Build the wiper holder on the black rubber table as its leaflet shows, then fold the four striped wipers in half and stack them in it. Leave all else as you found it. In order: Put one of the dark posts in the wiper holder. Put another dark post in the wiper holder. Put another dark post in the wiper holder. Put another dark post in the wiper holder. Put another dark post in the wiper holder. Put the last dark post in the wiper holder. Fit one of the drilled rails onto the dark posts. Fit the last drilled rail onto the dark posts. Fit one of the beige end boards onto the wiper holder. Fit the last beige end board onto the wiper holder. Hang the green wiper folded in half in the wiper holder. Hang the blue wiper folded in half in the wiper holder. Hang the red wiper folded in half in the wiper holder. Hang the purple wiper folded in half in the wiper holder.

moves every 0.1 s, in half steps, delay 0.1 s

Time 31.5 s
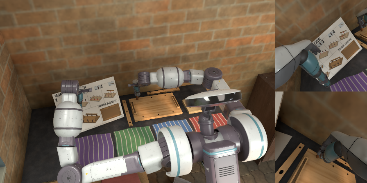C539 R499792600500600500478500597000t518555651i530561654m505561653e622736573 L412750528500600501522501403119t521514652i530370654m506370654e422765414

R499510506t503501499i500499499m500501500
R499502504t502494501i500503501m500503501
R499496504m500503501
R499490504i501503501m499503502e498488500
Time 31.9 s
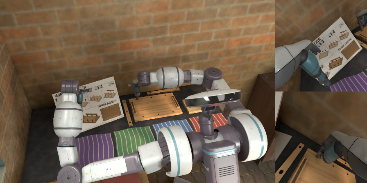C539 R499792600500600500478500597000t518554650i531561653m505562653e622736573 L412750529500600501522501403119t521514652i530370654m506370654e422765414

R500482502t501495501i501503501m499503502e498484500
R500478498e498486500
R501478496t501501499i500498499m500500499e498490500
R500478500t503514495i499490496m501495497e502484499
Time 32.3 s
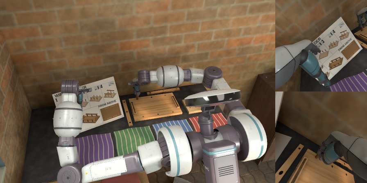C539 R499789600500600500478500597000t519549651i532564655m504565655e622734573 L412750529500600501522501403119t521514652i530370654m506370654e422765414

R500478500t504524491i498484493m502492496e496488499
R500480500t503520492i498487494e496488499
R500486500t502511496i498492497m501497499
R500486502t501502499i497498499m500499499
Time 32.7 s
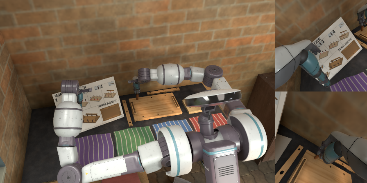C539 R499785600500600500478500597000t520555649i534561653m505563653e622732573 L412750529500600501522501403119t521514652i530370654m506370654e422765414

R500494500t500495501i498502501m500501500
Rt500494502i499503501m500502501
hold
hold
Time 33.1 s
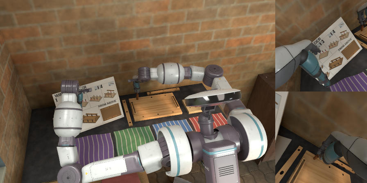C539 R499783600500600500478500597000t519552650i531564654m505564654e622731573 L412750529500600501522501403119t521514652i530370654m506370654e422765414

Rt504500500i500505501
Rt529513496i502532505m499515506
Rt553530484i504574494m498557509
Rt557548466i505594474m500601490
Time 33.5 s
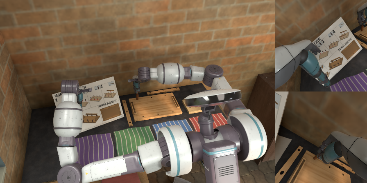C539 R499783600500600500478500597003t535554651i533583659m505572658e622731573 L412750529500600501522501403119t521514652i530370654m506370654e422765414

Rt534558451i504576465m502599473
Rt505552452m503565469
Rt493533469m502527480
Ri499509492m502518485
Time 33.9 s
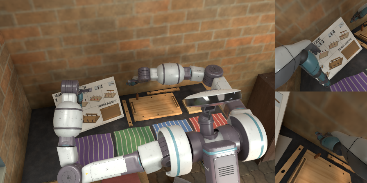C539 R499784598500600498478502597024t579622595i537666632m504667648e622731572 L412750528500600501522501403119t521514652i530370654m506370654e422765414

Rt497498503i495483513m501495500
Rt495478514i489445527m501436506
Rt482459517i489411524m503394473
Rt467445507i494412510m503403446
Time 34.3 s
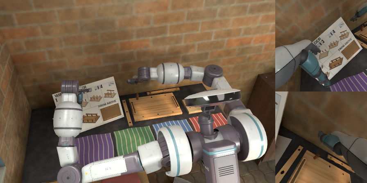C539 R499783600500600499478501598000t572614603i529635651m505631655e622731572 L412750529500600501522501403119t521514652i530370654m506370654e422765414

Rt462449494i499444498m504449446
Rt474469493
Rt486485495m500497491
Rt493497495i501496499m500500493
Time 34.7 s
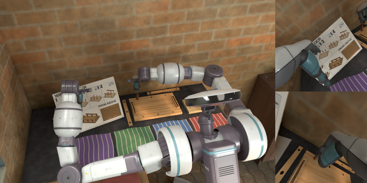C539 R499783600500600500478500597000t537556606i525565655m508554599e622731573 L412750529500600501522501403119t521514652i530370654m506370654e422765414

R500502500502500500500t498499498i501495499
R502502499508500502500t498499498
R505504497513500505500t498500498
R509506498521500509500t498500498
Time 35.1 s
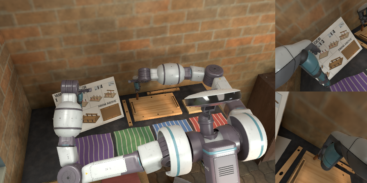C539 R499783600499600503478497597000t532554603i526560654m508555593e623731573 L412750529500600501522501403119t521514652i530370654m506370654e422765414

R509510498524500512500t498501497
R509510498526500512500
R509508498524500512500e522504503
R507508497519498508500
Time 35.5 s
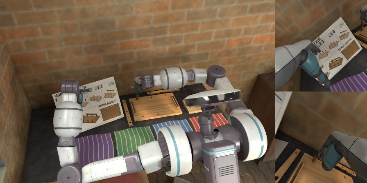C539 R501785601491598520479479595000t530555600i526560653m508555593e627733573 L412750529500600501522501403119t521514652i530370654m506370654e422765414

R504504499511498505500
hold
hold
hold
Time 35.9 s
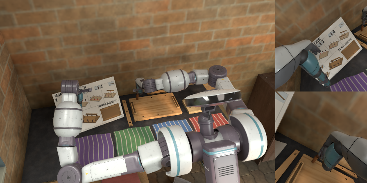C539 R501786601488596526479472593000t529555600i526560653m508555593e630733574 L412750529500600501522501403119t521514652i530370654m506370654e422765414

R498502500
R500504500
R500506500
R500508500
R500508500
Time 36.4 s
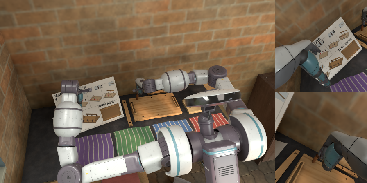C539 R501786601488596526479472594000t529555600i526560653m508555593e630734574 L412750529500600501522501403119t521514652i530370654m506370654e422765414

R500508500
R500510500i500498499
R500512500500500500500
R500516500
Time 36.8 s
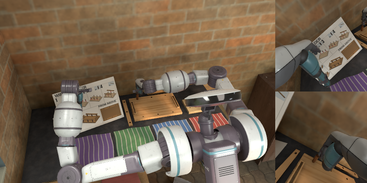C539 R501787601488596526479471593000t529555600i526560653m508555593e630734574 L412750529500600501522501403119t521514652i530370654m506370654e422765414

R500518500i500499500
R500520500i500500501
R500524502i500499500
R500526502i500500499
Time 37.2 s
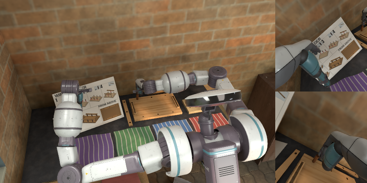C539 R501787600487595527479471593000t529555600i526560654m508555593e630735574 L412750528500600501522501403119t521514652i530370654m506370654e422765414

hold
R501528504
R501530504i500501500
hold
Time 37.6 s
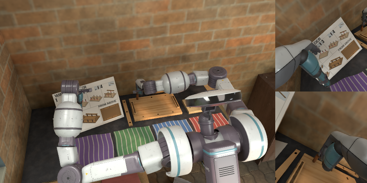C539 R501787600487595528479470593000t529554600i526559653m508555593e630735574 L412750528500600501522501403119t521514652i530370654m506370654e422765414

Ri499502501
hold
hold
Ri500499500
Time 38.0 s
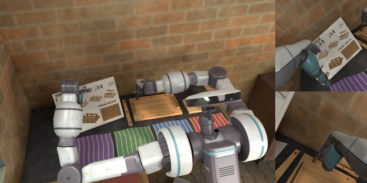C539 R501787600486595528479470593000t529554600i526561654m508555593e630736574 L412750528500600501522501403119t521514652i530370654m506370654e422765414

hold
hold
R497532503
hold
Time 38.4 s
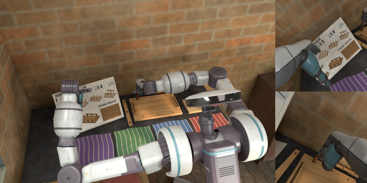C539 R501787600486595528479470593000t529555600i526560654m508555593e630735574 L412750528500600501522501403119t521514652i530370654m506370654e422765414

hold
hold
Ri500499500
hold
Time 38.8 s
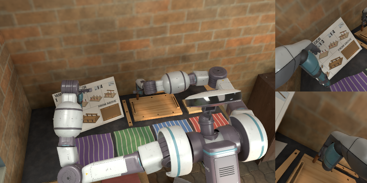C539 R501787600486595528479470593000t529555600i526560654m508555593e630735574 L412749528500600501522501403119t521514652i530370654m506370654e422765414

hold
R499532504i500498499
hold
Ri500499500
Ri500499500
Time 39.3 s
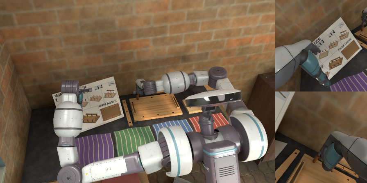C539 R501787600487595528479470593000t529554600i526560653m508555593e630736574 L412749528500600501522501403119t521514652i530370654m506370654e422765414

hold
hold
hold
hold
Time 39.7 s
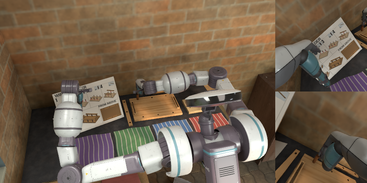C539 R501787600486595528479470593000t529554600i526560654m508555593e630735574 L412749528500600501522501403119t521514652i530370654m506370654e422765414

hold
hold
hold
Ri500498499
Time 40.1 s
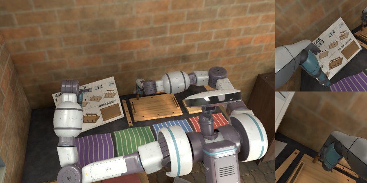C539 R501787600487595528479470593000t529554600i526560654m508555593e630735574 L412749528500600501522501403119t521514652i530370654m506370654e422765414

hold
hold
Ri501497499
Ri500498499
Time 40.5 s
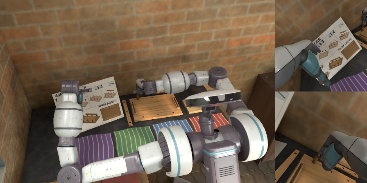C539 R501787600487595528479470593000t529555600i526558653m508555593e630735574 L412749528500600501522501403119t521514652i530370654m506370654e422765414

Ri500498499
hold
Ri500499500
hold
hold
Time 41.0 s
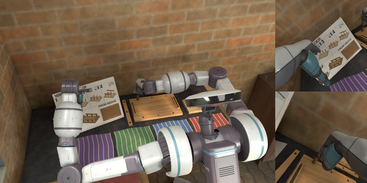C539 R501787600486595528479470593000t529555600i527556652m508555593e630735574 L412749528500600501522501403119t521514652i530370654m506370654e422765414

Ri499503501
Ri499503501
hold
hold
